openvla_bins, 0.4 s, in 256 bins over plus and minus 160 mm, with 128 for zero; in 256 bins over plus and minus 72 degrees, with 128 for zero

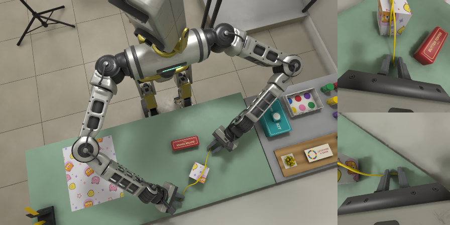R 54 403 852, 65 43 62, -39 90 -21, 22. L 210 179 901, -52 63 58, -68 -71 16, 21. Base. Camera 940, 0 -22 -97

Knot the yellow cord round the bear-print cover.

128 127 123 128 128 128 51 128 127 123 128 128 128 51 128 128 128
